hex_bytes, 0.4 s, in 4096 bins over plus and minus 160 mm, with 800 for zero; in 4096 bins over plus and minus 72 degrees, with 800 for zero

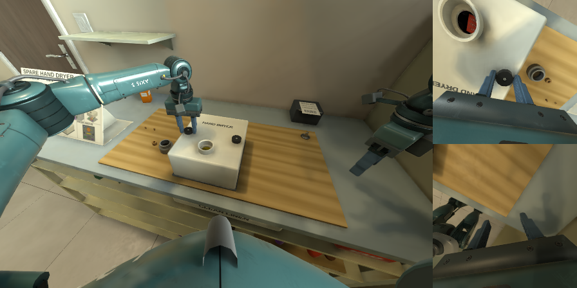R 365 276 223, 0 100 0, 89 0 46, 64. L -106 330 435, 0 100 1, -99 0 12, 38. Base. Head 1 43. Camera 483, 0 68 73, 100 0 0

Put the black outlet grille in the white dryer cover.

84483D7FE7F980C81CBAA80C80E7C47FF8017FE9BA800800800800800
